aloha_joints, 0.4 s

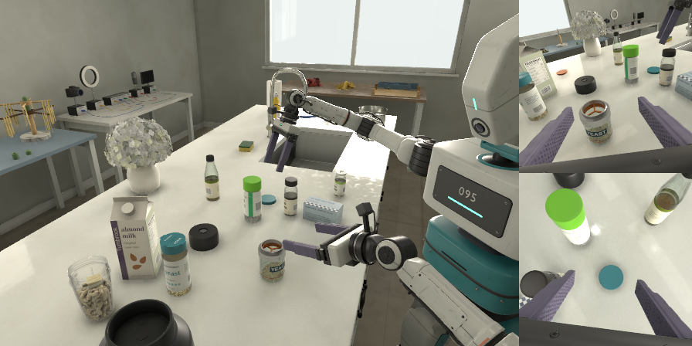R joints 99 93 -75 81 -86 94 -17, 406 -620 164, 35 6 -93, 10 -99 -3, 99. L joints 68 27 -70 110 -121 36 16, 491 -138 168, 36 -87 -34, -92 -38 0, 106. Torso joints 374. Base. Camera 818 551 686, -26 -87 -41, -96 30 -1
[1.189, 0.476, -1.229, 1.919, -2.116, 0.622, 0.285, 0.83, 1.725, 1.627, -1.313, 1.408, -1.507, 1.636, -0.294, 0.78, 0.374, 0.000, 0.000, 0.000]

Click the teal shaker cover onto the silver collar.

[1.188, 0.475, -1.222, 1.919, -2.113, 0.628, 0.283, 0.83, 1.731, 1.710, -1.490, 1.422, -1.456, 1.493, -0.503, 0.78, 0.372, 0.000, 0.000, 0.000]
